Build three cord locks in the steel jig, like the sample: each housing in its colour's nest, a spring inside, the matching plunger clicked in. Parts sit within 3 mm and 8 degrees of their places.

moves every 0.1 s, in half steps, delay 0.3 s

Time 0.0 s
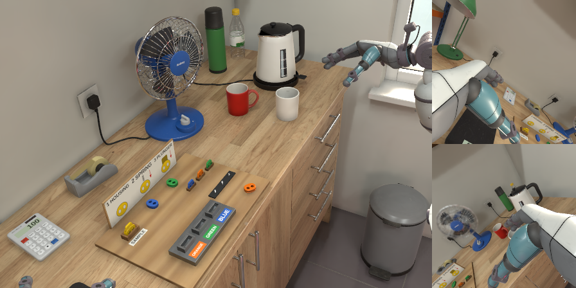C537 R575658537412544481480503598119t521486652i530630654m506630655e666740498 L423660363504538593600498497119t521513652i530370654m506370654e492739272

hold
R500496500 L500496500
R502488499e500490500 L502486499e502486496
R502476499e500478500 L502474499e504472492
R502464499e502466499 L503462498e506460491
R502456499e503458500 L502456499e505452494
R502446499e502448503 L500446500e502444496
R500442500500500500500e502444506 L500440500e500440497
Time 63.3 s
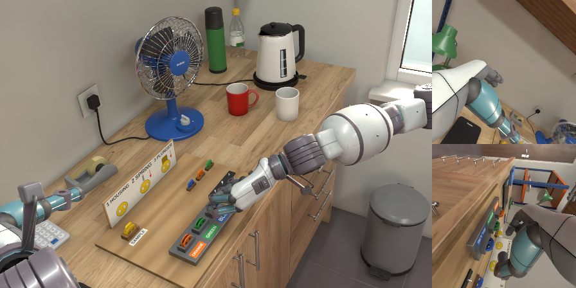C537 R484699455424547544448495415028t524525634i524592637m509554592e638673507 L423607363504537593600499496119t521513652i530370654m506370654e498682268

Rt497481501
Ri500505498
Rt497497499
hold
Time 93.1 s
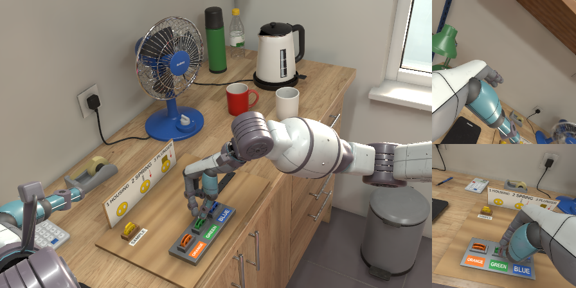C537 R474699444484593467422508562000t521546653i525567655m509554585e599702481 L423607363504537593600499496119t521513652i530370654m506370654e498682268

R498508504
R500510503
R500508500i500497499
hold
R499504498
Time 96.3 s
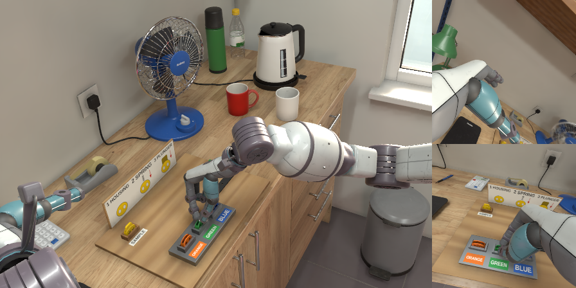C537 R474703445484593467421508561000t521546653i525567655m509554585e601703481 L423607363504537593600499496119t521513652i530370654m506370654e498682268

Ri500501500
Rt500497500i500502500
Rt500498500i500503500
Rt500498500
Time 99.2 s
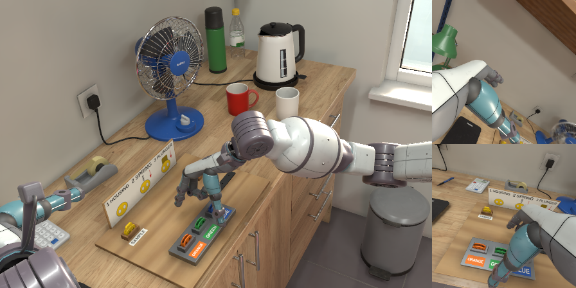C537 R474699444484593467421508561084t521487652i522629653m509554593e599702481 L423607363504537593600499496119t521513652i530370654m506370654e498682268

R501488502500498500500t500509501i499496501
R501486504500496500500t500512501i499493502
R503490513503492500500t501512501i500490502
R505492519503490500500t500511500i500490501
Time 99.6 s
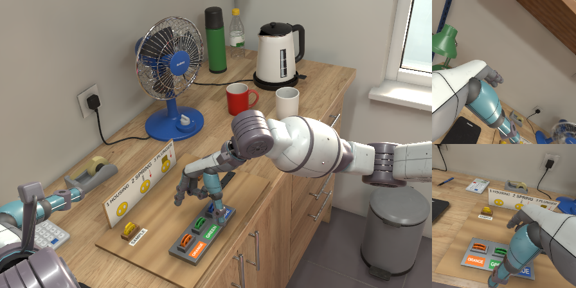C537 R474697444484593467421508561082t521490653i522629653m509554593e599702481 L423607363504537593600499496119t521513652i530370654m506370654e498682268

R507498525501488502500t500511500i500490500
R506500528501488502500t500511500i500490500
R507504532502486503500t500510496i500490500
R507504532504484502500t501511488i500489496
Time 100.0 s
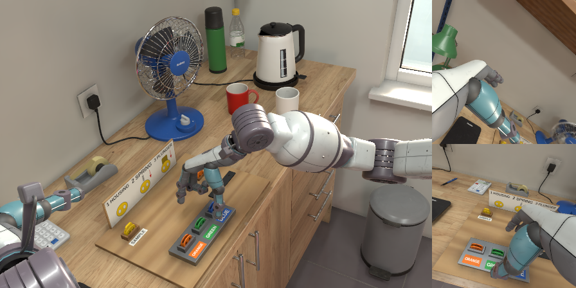C537 R474696447486593467418507557062t521503653i521617655m509554593e600700483 L423607363504537593600499496119t521513652i530370654m506370654e498682268

R507508535504484502500t502510484i501490491
R507508535504484502500t502507485i502491486
R507510535502482503500t502506490i503492484
R508510537502482503500t500508495i502491489
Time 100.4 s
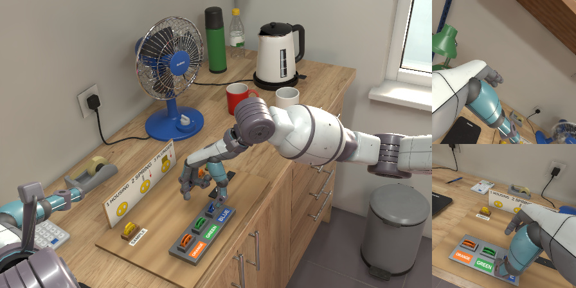C537 R476697453488594468412505548040t522518646i521603653m509554593e604699486 L423607363504537593600499496119t521513652i530370654m506370654e498682268

R510510536501482502500t500510498i502491495
R508510534503484500500t500509500i501490499
R507510535504484502500i501489500
R508510534504482502500t500503500i501489500
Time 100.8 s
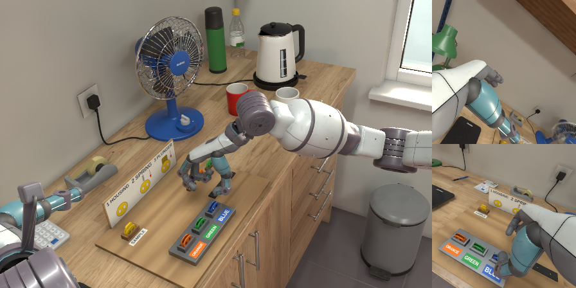C537 R478698460490594469407502537025t524527633i525591636m509554593e609697489 L423607363504537593600499496119t521513652i530370654m506370654e498682268

R508512534502482503500t500504500i501495500
R508512534502482503500t500506500i501496500
R508512534504484502500t500497499i500498499
R508512534504484502500t500497499i500496499m500500497
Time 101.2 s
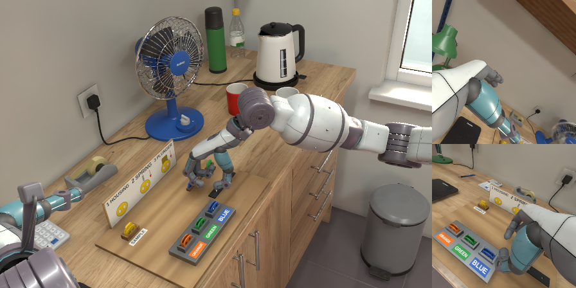C537 R479701467493595470403501525011t524535634i526578635m509554593e613695492 L423607363504537593600499496119t521513652i530370654m506370654e498682268

R507514535504482502500t500499500i500499500m500500501
R507516532504482502500t500503500m500500501
R507514532503484500500t500504500
R508516530501484502500t500505500
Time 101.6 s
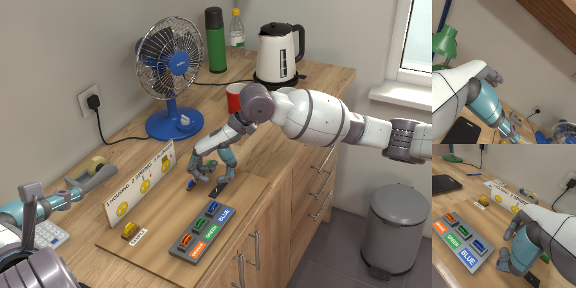C537 R481703474495596472401499514010t524534633i527574635m509554591e616693494 L423607363504537593600499496119t521513652i530370654m506370654e498682268

R506516528502484503500t500502499i500498499m500500499
R507516525502486503500t500501500i500501500m499500500
R505514524503488500500i500499500m499500500
R505514519503488500500t500501501i500501501m500500501
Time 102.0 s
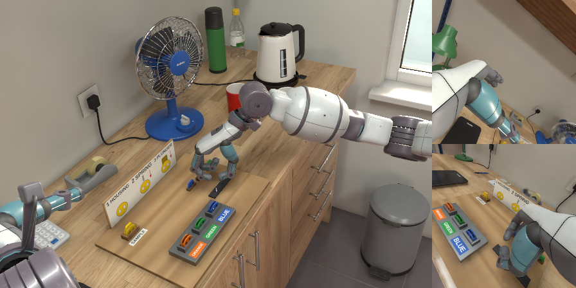C537 R483706480497596473400497502005t524539633i527575635m509554593e618692495 L423607363504537593600499496119t521513652i530370654m506370654e498682268

R503514513503490500500
R500516507501494502500
R501514504500496500500t500501500
R501512502
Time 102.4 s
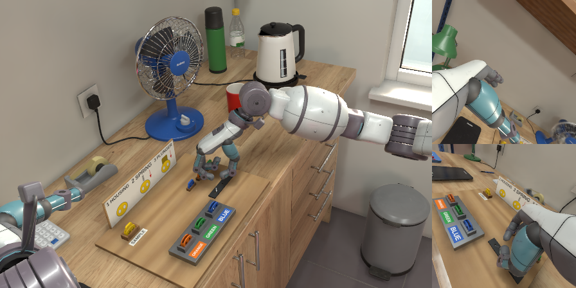C537 R484709485498597475400496492004t524540633i527575636m508554593e618691496 L423607363504537593600499496119t521513652i530370654m506370654e498682268

R500506500
hold
hold
hold
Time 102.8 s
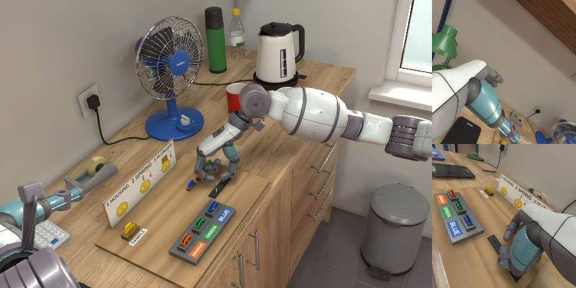C537 R484712486499597475401496490003t524541633i527575636m508554593e619692496 L423607363504537593600499496119t521513652i530370654m506370654e498682268

R500502497500498500500
R498506494500494500500
R496508491501492502500
R494508492501490502500
R494508492500490500500
R494508492500490500500
